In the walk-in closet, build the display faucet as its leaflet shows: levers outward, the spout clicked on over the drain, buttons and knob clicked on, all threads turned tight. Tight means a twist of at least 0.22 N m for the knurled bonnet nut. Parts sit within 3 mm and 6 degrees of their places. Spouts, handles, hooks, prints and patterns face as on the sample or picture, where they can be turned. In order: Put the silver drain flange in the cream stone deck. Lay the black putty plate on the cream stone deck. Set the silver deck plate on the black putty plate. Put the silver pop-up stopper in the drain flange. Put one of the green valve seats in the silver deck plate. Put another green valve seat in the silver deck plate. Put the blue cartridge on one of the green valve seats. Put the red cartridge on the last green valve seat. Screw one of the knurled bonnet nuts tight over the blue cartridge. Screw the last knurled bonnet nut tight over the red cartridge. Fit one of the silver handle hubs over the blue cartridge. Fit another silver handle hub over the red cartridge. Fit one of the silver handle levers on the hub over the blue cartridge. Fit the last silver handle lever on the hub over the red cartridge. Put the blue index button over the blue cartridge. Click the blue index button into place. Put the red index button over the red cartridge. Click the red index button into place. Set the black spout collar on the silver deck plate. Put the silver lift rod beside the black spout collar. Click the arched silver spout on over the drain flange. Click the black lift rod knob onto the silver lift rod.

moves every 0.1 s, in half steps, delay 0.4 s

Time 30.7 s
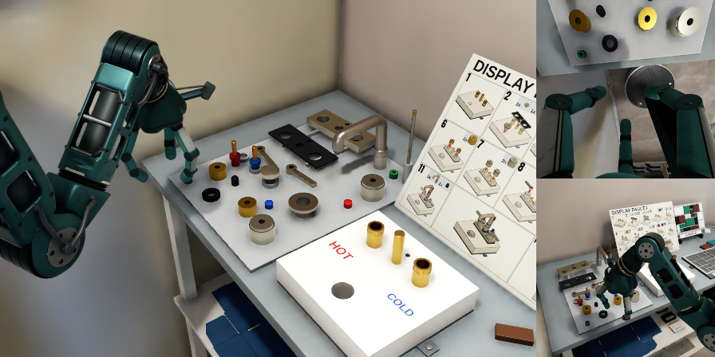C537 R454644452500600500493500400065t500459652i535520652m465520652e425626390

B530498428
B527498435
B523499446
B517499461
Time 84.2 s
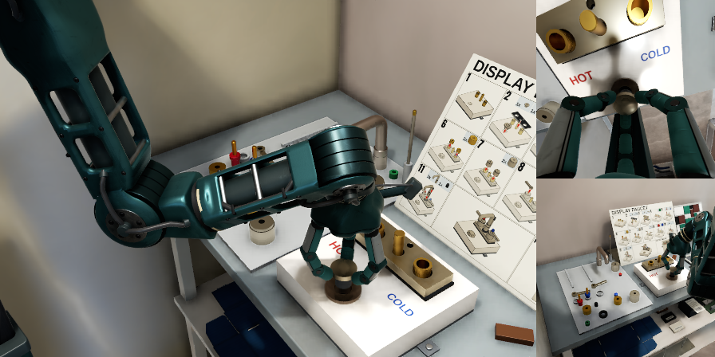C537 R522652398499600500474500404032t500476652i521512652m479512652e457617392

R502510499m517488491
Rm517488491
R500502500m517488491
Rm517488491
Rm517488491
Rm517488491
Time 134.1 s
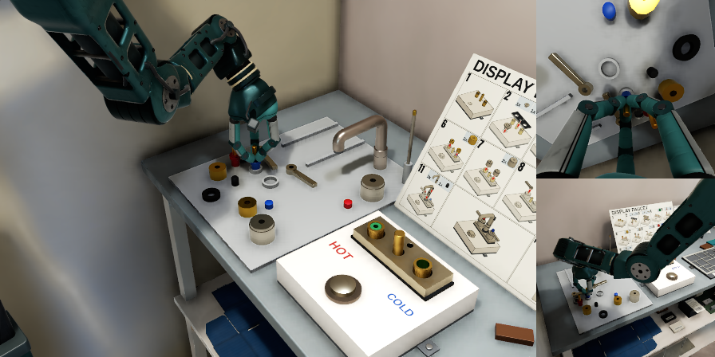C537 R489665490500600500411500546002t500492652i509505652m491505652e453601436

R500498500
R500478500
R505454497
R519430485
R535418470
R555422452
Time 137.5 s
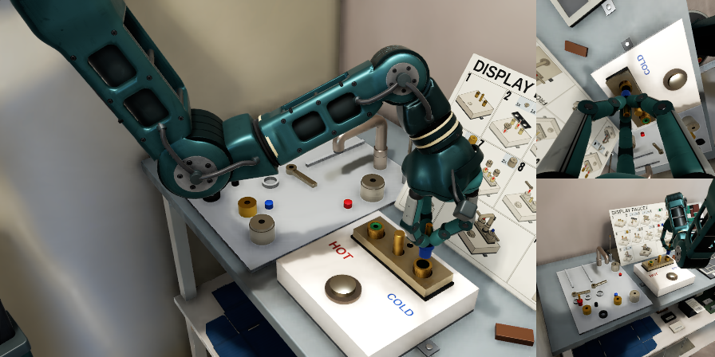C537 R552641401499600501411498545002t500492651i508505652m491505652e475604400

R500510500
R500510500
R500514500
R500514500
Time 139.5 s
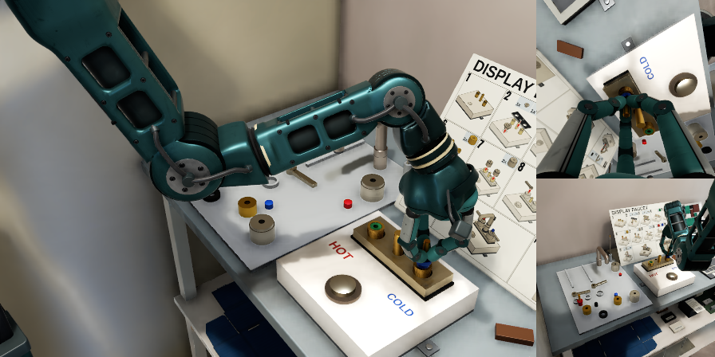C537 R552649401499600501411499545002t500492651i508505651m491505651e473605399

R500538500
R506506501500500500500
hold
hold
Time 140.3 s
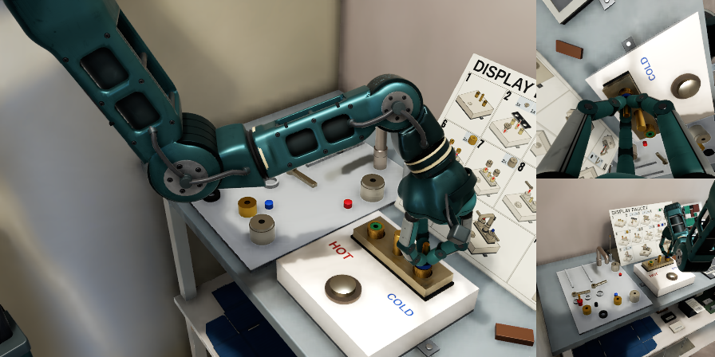C537 R552650401500600501411499545002t500493651i509505651m491505651e472606399

hold
hold
hold
Rt500516490i478487484m522487484
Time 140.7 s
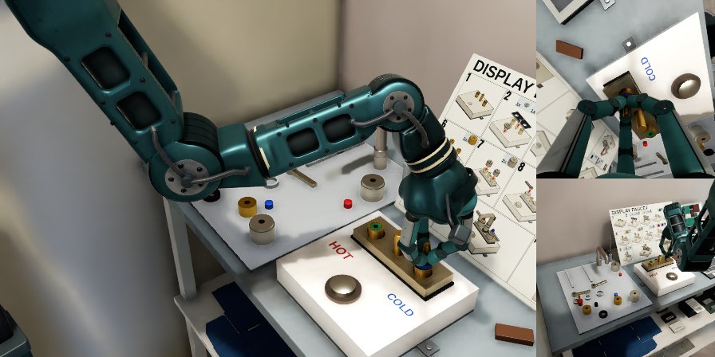C537 R552650401500600501411499545002t500492651i509505651m491505651e473605399

Rt500506497i491495495m509495495
R506506501t500499500i500500501m499500500
Rt500499500i501500500
Rt500498500i501501500m499501500
Rt500498500i502501500m499501500
Rt500498500i502501500m498501500
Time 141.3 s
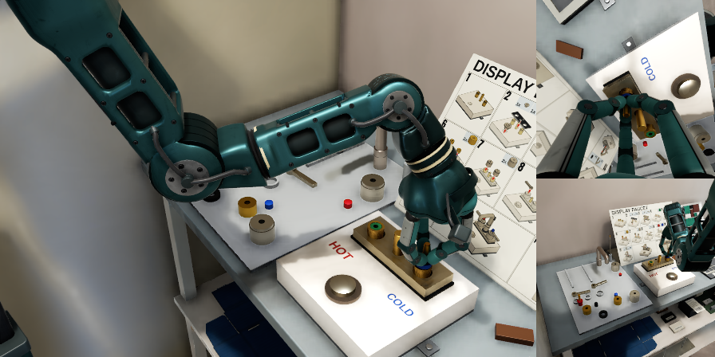C537 R552650401500600501411499545003t500492651i509505651m490506651e472605399

Ri502501500
Rm497501500
hold
hold
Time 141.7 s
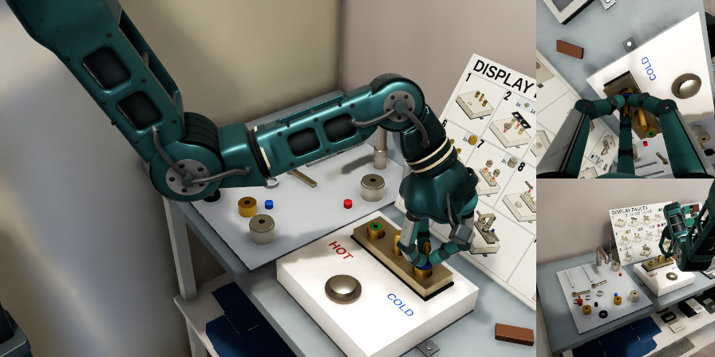C537 R552650401500600501411499545007t500489651i511506651m489506651e473605399

Ri501501501m500500501
Rm501499500
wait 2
R502482499i502501502
R501460502t500497500i504502502m499501500
R495454515t500495500m498501500
R486464533t500495501m497502501
R473478561
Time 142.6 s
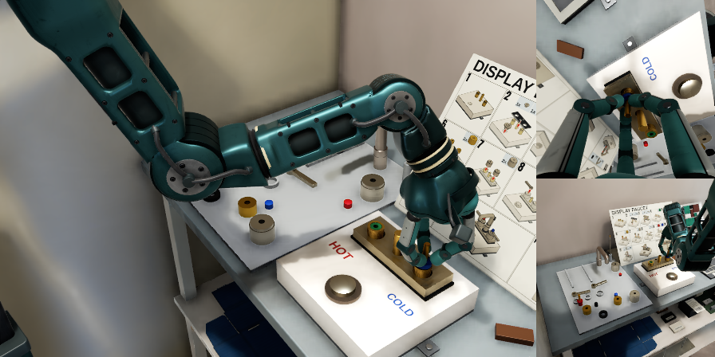C537 R553650401500600501411499545010t500488651i512507650m487507651e473605400

R462488585t500498501
R453496600
R449498605
R444502604
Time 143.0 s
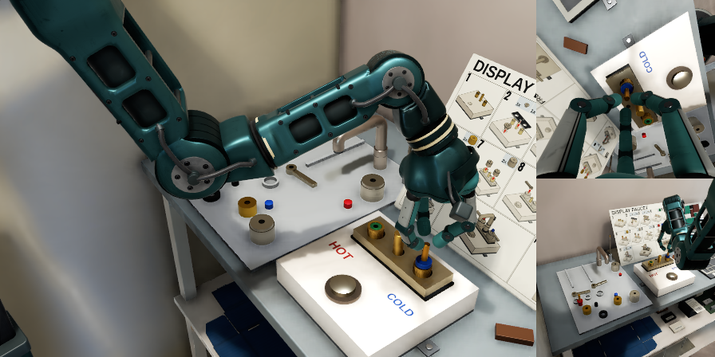C537 R552642404500600501411500545017t500484652i515509652m486508651e473605401

R441502600
R437502598
R436502599
R434504596
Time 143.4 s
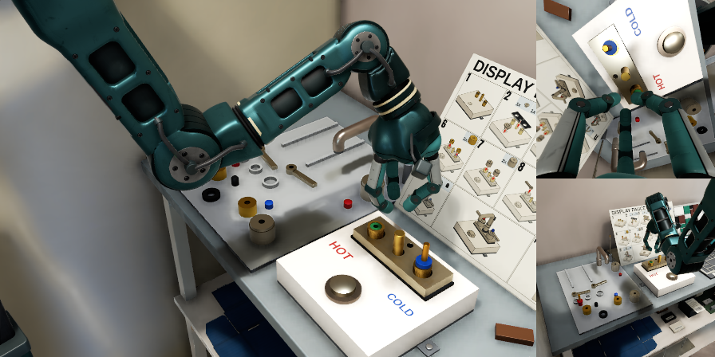C537 R543640423500600501411500545019t500482653i516509653m485509652e469606407

R433506594499500503500
R428508590
R425508590
R421510587
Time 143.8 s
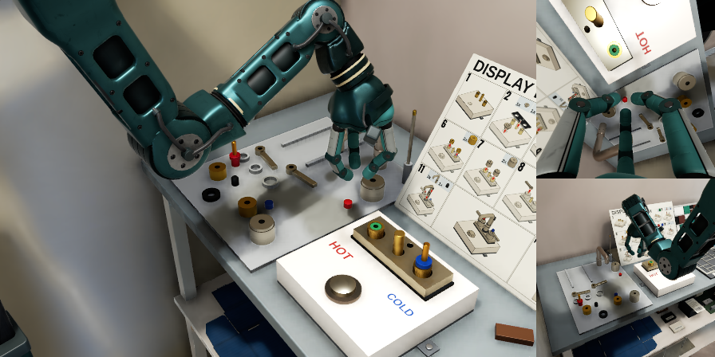C537 R530640443500600501411500545019t500482653i516509653m485509652e464606414

R420510586
R418514582
R417516581
R416520576
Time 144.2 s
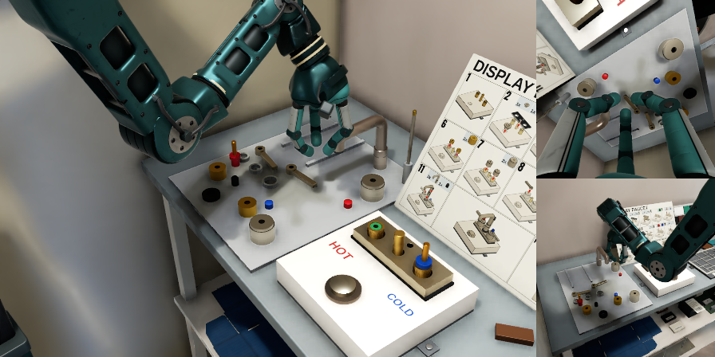C537 R515641462500600500411500545019t500482653i516509653m485509652e461605421

R414526573
R418536565500500500500
R428544554
R451548534
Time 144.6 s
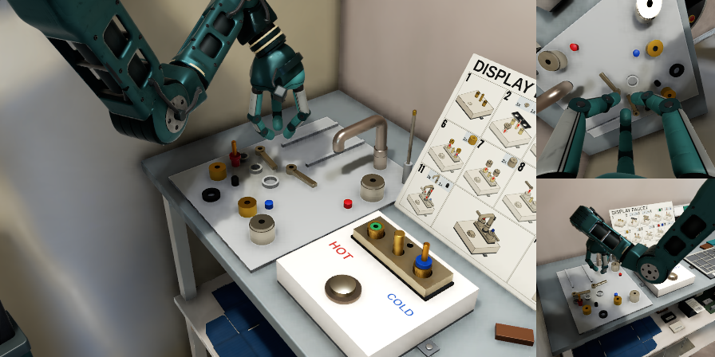C537 R498643479500600500411500545019t500482653i516509653m485509652e456603429

R474546519
R493530507
R498514501
hold
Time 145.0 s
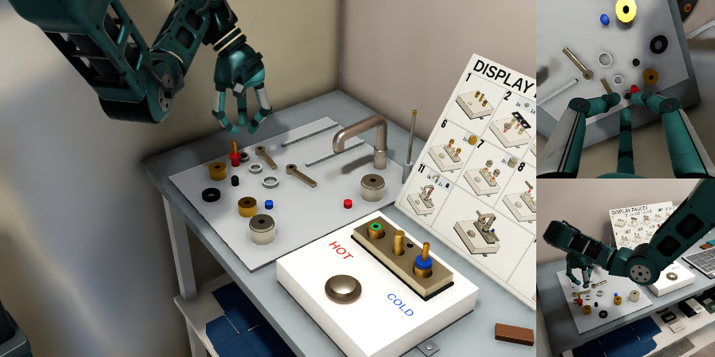C537 R482650493500600500411500545019t500482653i516509653m485509652e450600437

hold
hold
R501520502
R499538503
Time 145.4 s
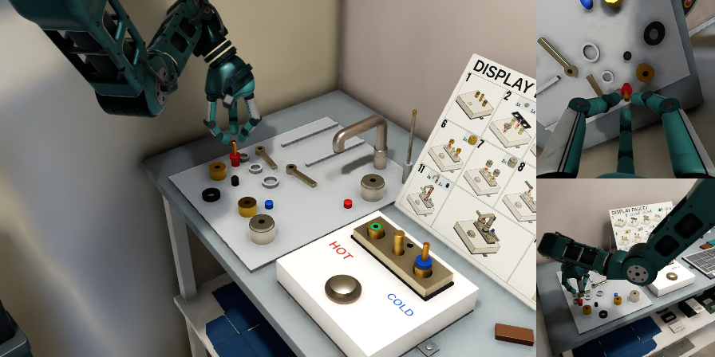C537 R478656495500600500411500545019t500482653i516509653m485509652e449600439

R499548503
R499542503
R500528500
hold
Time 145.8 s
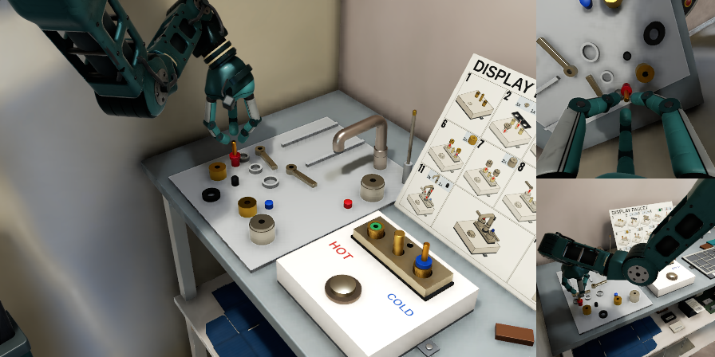C537 R478657495500600500411500545019t500482653i516509653m485509652e449600438

hold
Rt500503500i497499500m502499500
Rt500505500i496497500m504498500
Rt500505500
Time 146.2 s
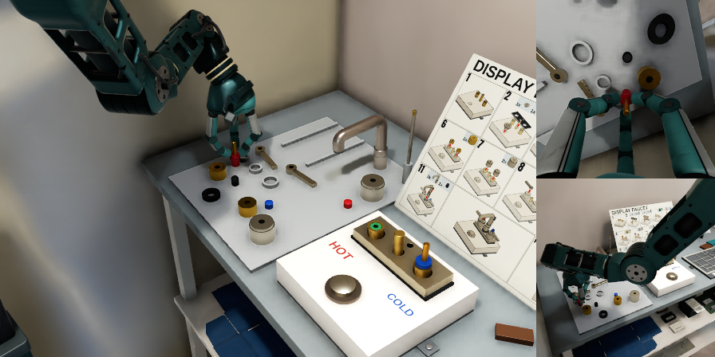C537 R478664495500600500411500545019t500482653i516509653m485509652e449599439

Rt500505500i495497500m504498500
Rt500505500i495497500m504498500
Rt500505500i495497500m504498500
Rt500502499i498499499m501500499
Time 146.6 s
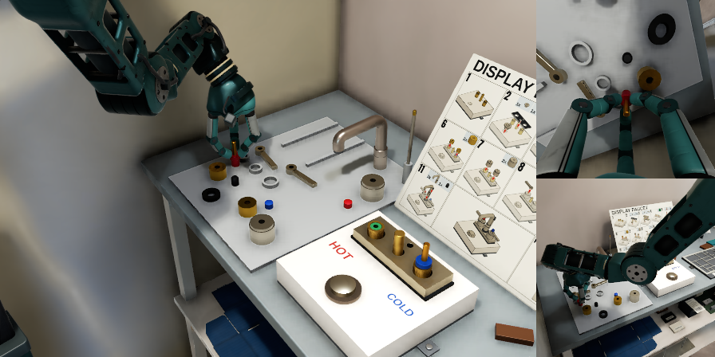C537 R478665495500600500411500545013t500486653i513508653m487508652e449599439

Rt500509495i488493492m511494493
Rt500517489i478487483m522488484
hold
Rt500515491i481489486m520488486
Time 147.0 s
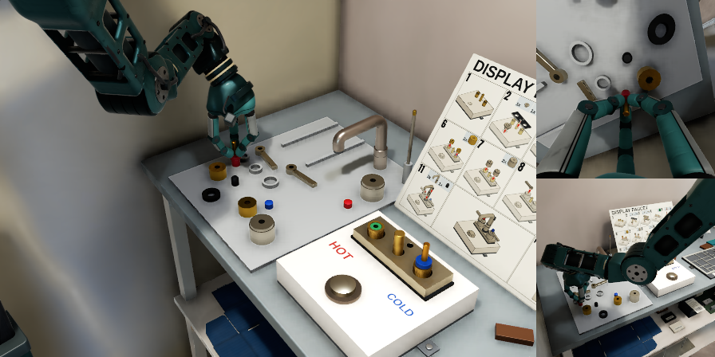C537 R478664495500600500411500545006t500490653i510506654m489506653e449599439

Rt500514492i481489487
hold
hold
R503480501
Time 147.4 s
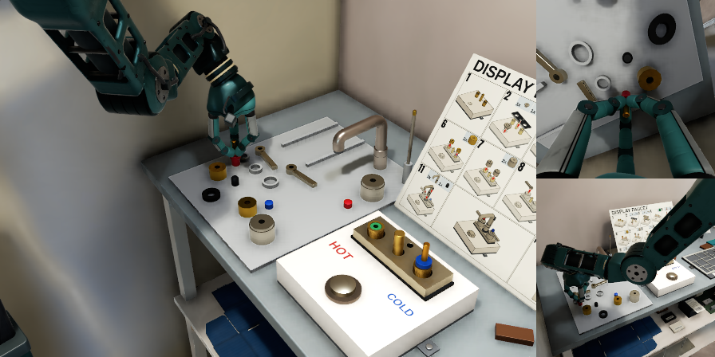C537 R478665495500600500411500545003t500492651i508505652m490506652e449599439

R506454498
R517432486
R532424472
R551430457t500516490i478488485m523487484
R565440446t500518488i476487482m525485481
R574456435t500520487i473486479m528484479
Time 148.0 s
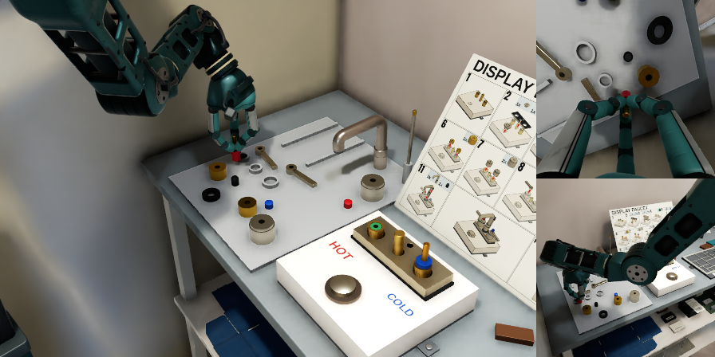C537 R479660495500600501411500545003t500492651i508505652m490506652e449599439

R578468430i473486479
R578478425t500518489i476487482m525485481
R576482422t500515491i480490486m522487485
R573486419t500517490i477488484m524486483
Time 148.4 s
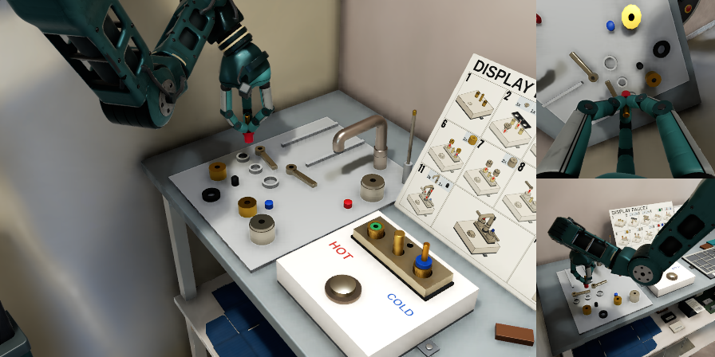C537 R488645487500600501411499545002t500492651i508505652m490506652e452602433

R572490420t500514492i481490487m520488486
R570496416i481490487
R567498413i481491487
R565500410i481491487
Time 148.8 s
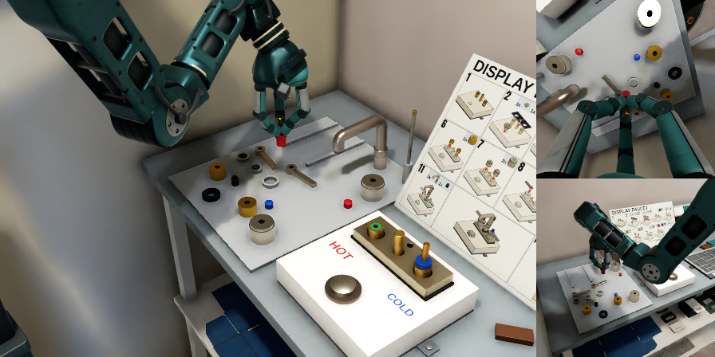C537 R504640472499600501411499545002t500492651i508505652m490506652e457604426

R562500409i481491487
R560502409i481491487
R557504408i481491487
R552508411i481491487
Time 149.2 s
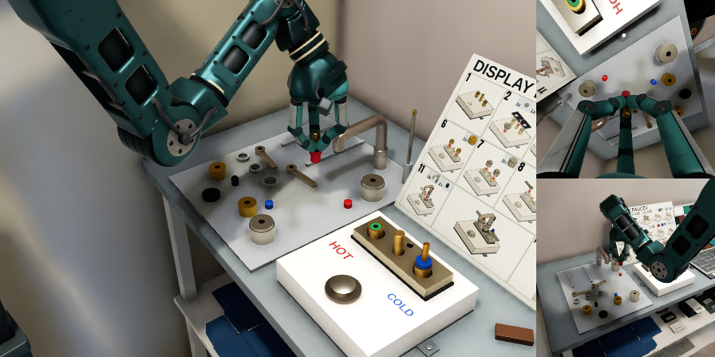C537 R518638455499600501411499545003t500492651i508505652m490506652e461606418

R546512417i480491487
R532518436i480491487
R520520461i480491487
R508516483i480491487
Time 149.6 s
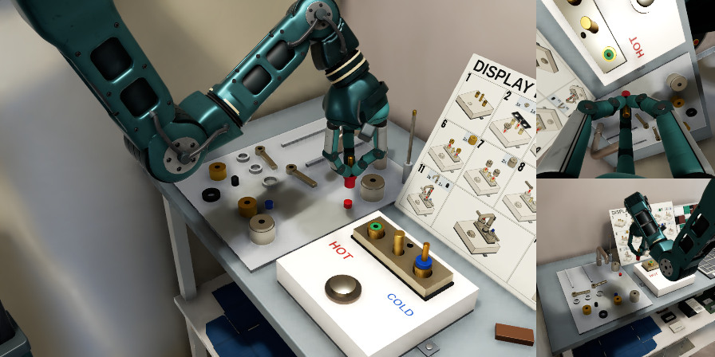C537 R530638436499600501411499545003t500492651i508505652m490506652e464607411

Rt499514492i480491487
Rt499514492i480491487
Rt499514492i480491487
R500502500500502500500t499514492i480491487
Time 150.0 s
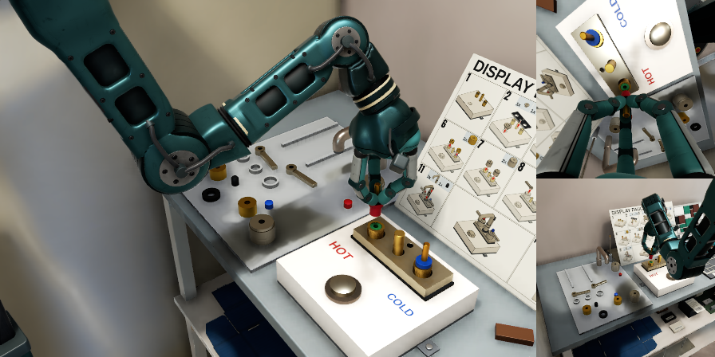C537 R538640423499600501411499545003t500492651i508505652m490506652e466607406

Rt499514492i480492487
Rt499514492i480492488m521488486
Rt499514492i480492488
Rt499514492i480492487
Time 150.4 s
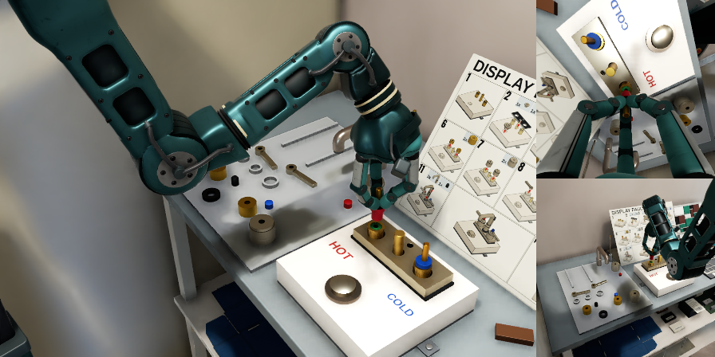C537 R538641422500600500411500545003t500492651i508505652m490506652e465607406

R500504500t499514492i480492487
R500506500t499514492i480492487
R500508500t499514492i480492487
R500510500t499514492i480492487
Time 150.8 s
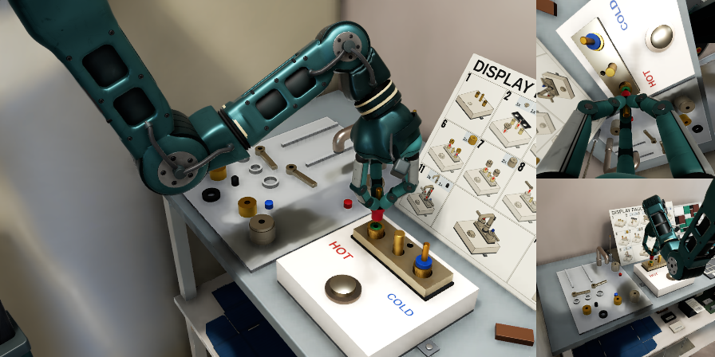C537 R538641422500600500411499546003t500492651i508505652m490506652e465607406

R500512500t499514492i480492487
R500514500t499514492i480492487
R500514500t499514492i480492487
R500514500t499514492i480492487
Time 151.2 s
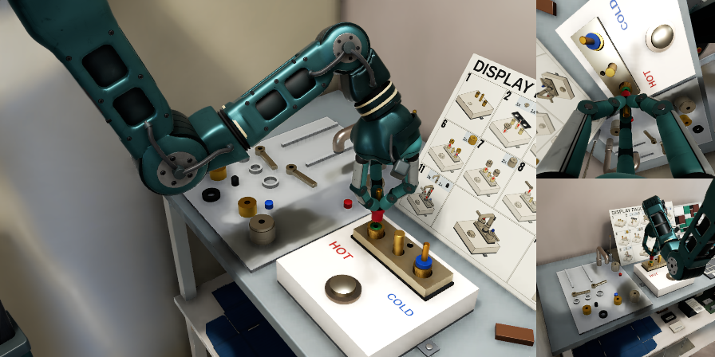C537 R538642422500600500411500546003t500492651i508505652m490506652e465607406

R500514500t499514492i480492487
R500514500t499514492i480492487
R500514500t499514492i480492487
R500516500t499515491i478492486m522487484
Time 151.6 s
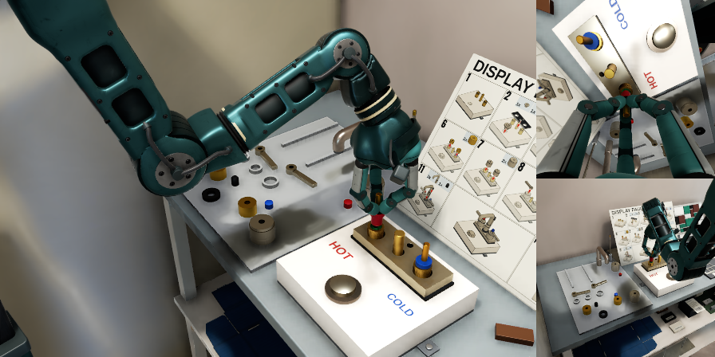C537 R538644422500600500411499546003t500492651i508505652m490506652e465608406

R500518500t499517490i476490484m525486482
R500520500t499519488i474489481m527484479
R500524500t499520487i472488480m528484478
R500526500t499520487i473488480
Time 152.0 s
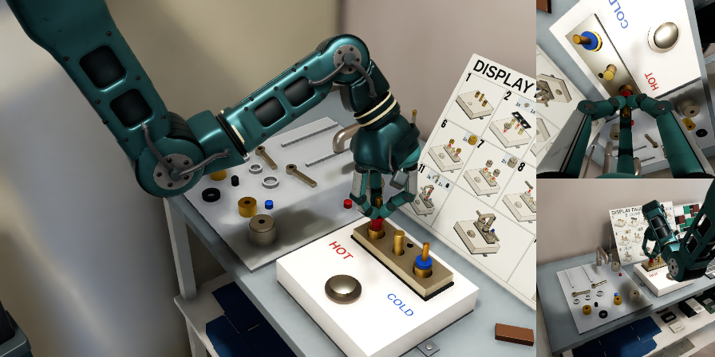C537 R538646422500600500411500546003t500492651i508505652m490506652e464608405

R500526500t499520487i473488480
R500528500t499520487i473488480
R500530500t499520487i473489480
R500532500t499519488i473489481
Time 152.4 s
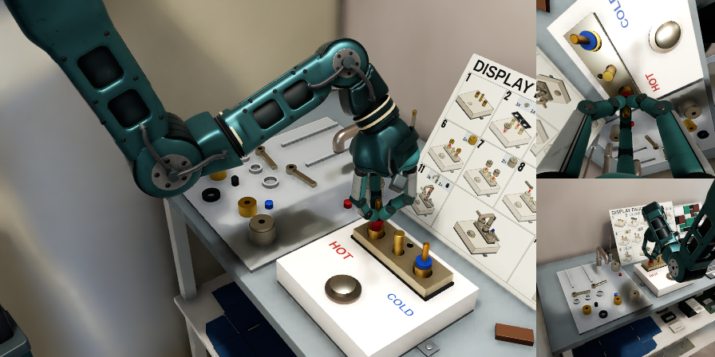C537 R538647422500600501411500546002t500492651i508505651m490506651e464608405

R500532500t499519488i473489481
R500532500t499519488i473489481
R500534500t500520487i474485479m527484480
R504504502500500500500
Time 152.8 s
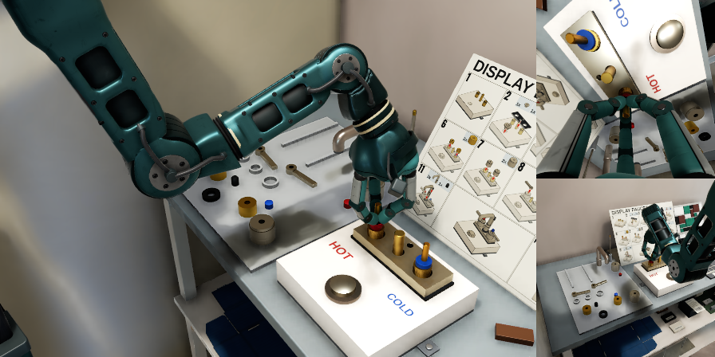C537 R538649422501600501411500546002t500492651i508504651m490506651e463608405

R503504501499500503500
hold
hold
hold
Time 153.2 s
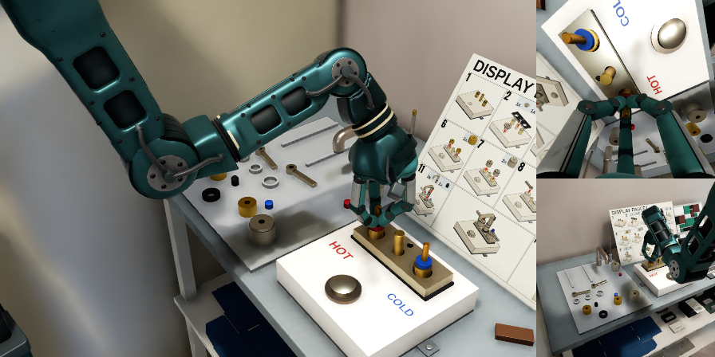C537 R538650422501600501411501546002t500492651i508504651m490506651e463608405

hold
R500506500t500515491i480488486m521488486
Rt500505497i493496496m508495496
Rt500499500i501500500m499500500
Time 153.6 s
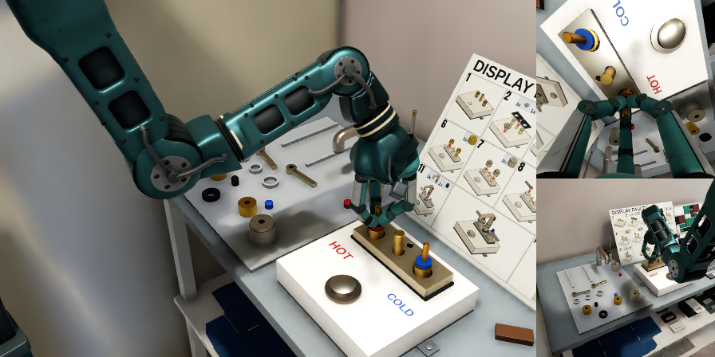C537 R538650422500600501411500546002t500492651i508504651m490506651e463608405

Rt500499500
R500506500t500499500i501501500m499501500
Rt500498500i502501500m498501500
Rt500497499i503502500m497502500
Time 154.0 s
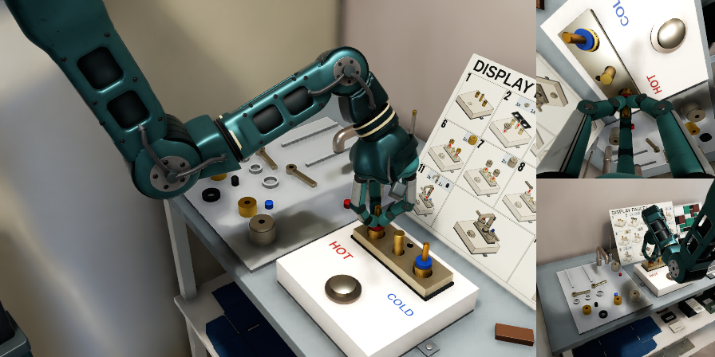C537 R538650422500600501411500546004t500491651i508505652m489506652e463608405

hold
Rt500499500
Ri503502501m497502501
hold
Rm500500501
Rm502499500
Ri503502502
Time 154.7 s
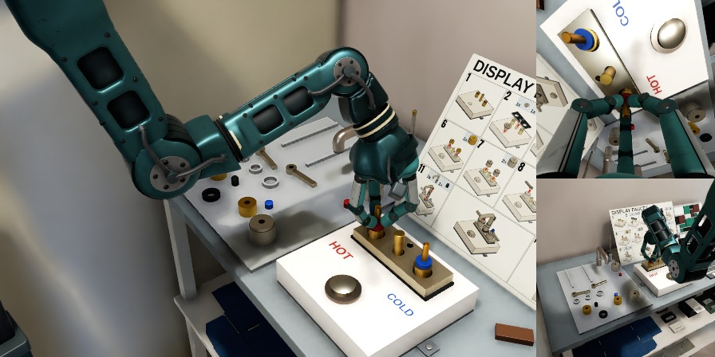C537 R538650422500600501411500546010t500487651i510506650m487507651e463608405

hold
Rm501499500
hold
R500500500i503502502
R500478500i499500500
R498456501t500497500i501500500m499501500
R490446511t500490501i506504500m493504500
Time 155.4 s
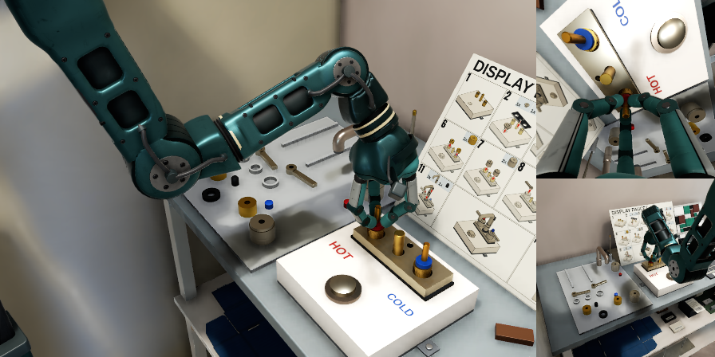C537 R538650422500600501411500546011t500487651i512507651m487508652e463608405

R476452523t500484501i512507500m488507500
R453466545t500485501i512507501m488507501
R431480562i509505500
R417494571
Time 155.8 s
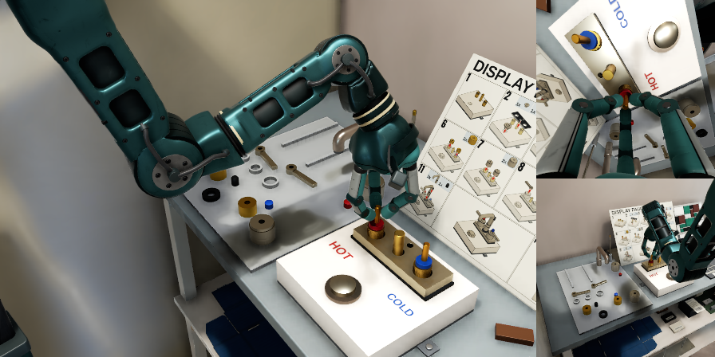C537 R538644423500600501411500546014t500486651i513508652m487508652e464608405

R410502571i502501500m498501500
R407508566
R406514564
R405524560
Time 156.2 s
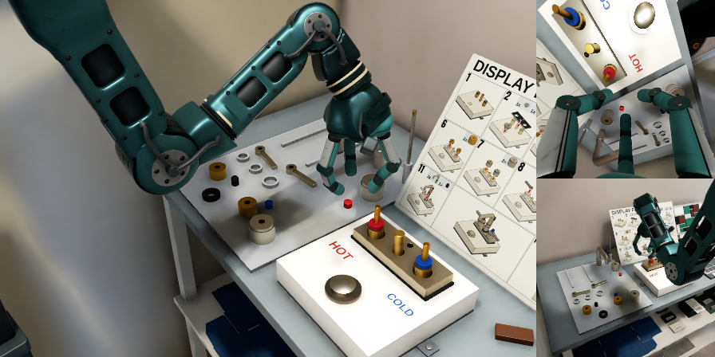C537 R527637432501600501411500546043t500469653i526515652m475515653e461608408

R406534554
R410548549
R417564542
R437582532
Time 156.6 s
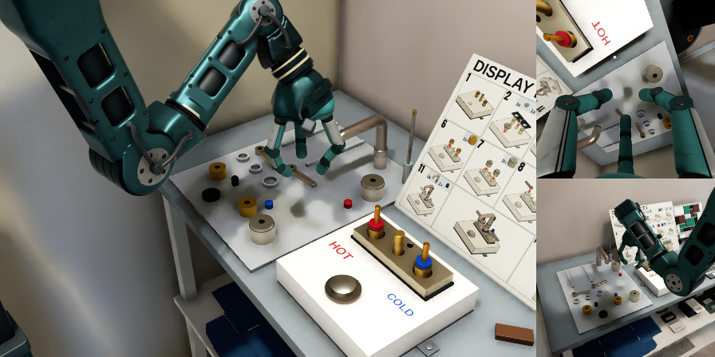C537 R508639446501600500411501546045t500469653i527516652m473515653e453610409

R455592520499498503500
R476580511
R489562505501500502500
R498534501
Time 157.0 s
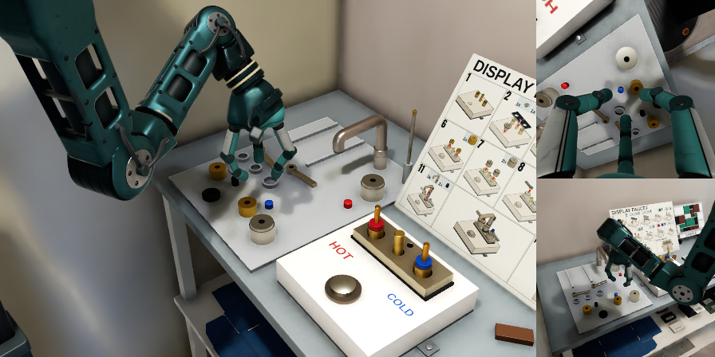C537 R490649455501600500411501546046t500469653i527516652m473515653e446611407

R500514500
hold
hold
hold
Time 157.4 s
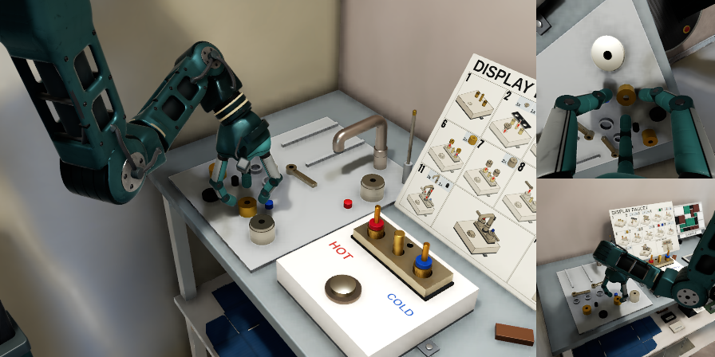C537 R485664457500600500411500546046t500469653i527516652m473515653e444611405

R500514500
R501528502
R500534500
R500528500
R500518500
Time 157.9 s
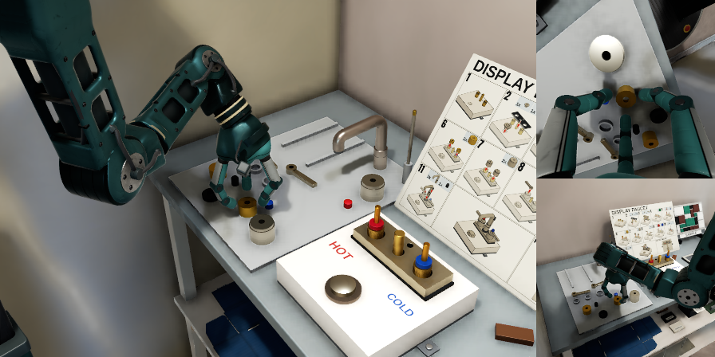C537 R486664457500600500411500546046t500469653i527516652m473515653e444611405

hold
hold
Rt500503500i498499500m503498500
Rt500505500i496497500m505497500
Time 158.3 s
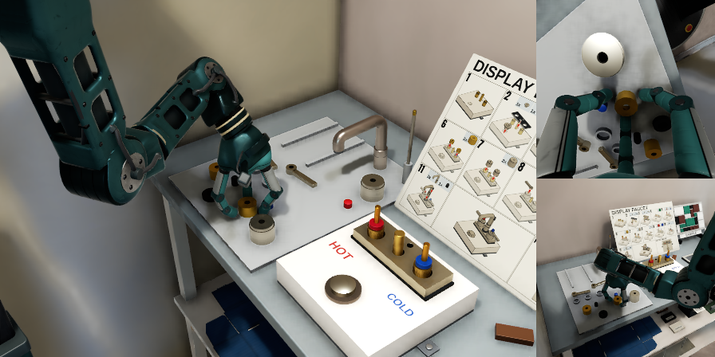C537 R485670457500600500411500546046t500469653i527516652m473515653e444611405

Rt500505500
Rt500505500i496497500m505497500
Rt500505500i496497500m505497500
Rt500505500i496497500m505497500
Rt500505500i499500500m501500500
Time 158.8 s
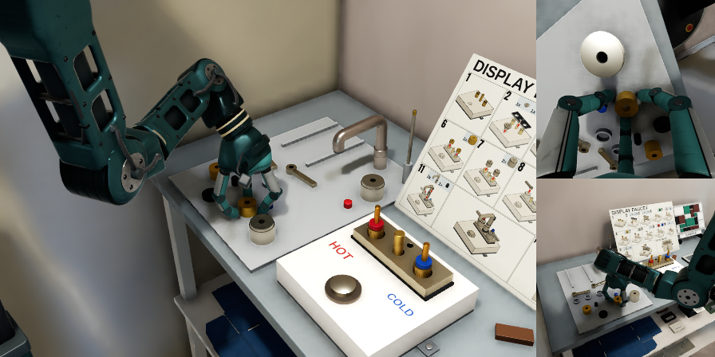C537 R486670457500600500411500546039t500472653i525514653m476514653e444611405

Rt500508496i489494495m511493494
Rt500517492i478487488m522487487
Rt500517491i477487487m524487486
Rt500516492i479488488m521488488
hold
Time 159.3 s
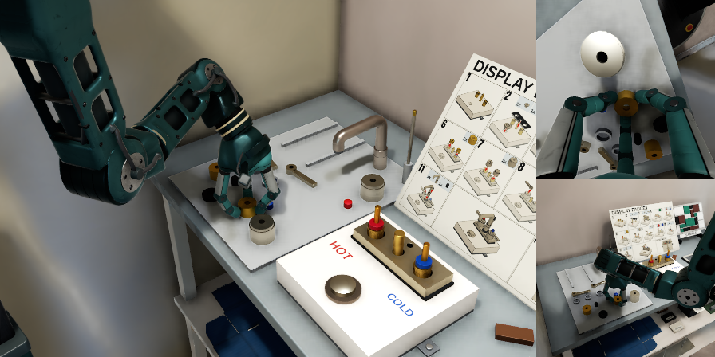C537 R486670457500600500411500546031t500477653i522513653m479512653e444611405

Rt500515493
R500502500
hold
R500498500
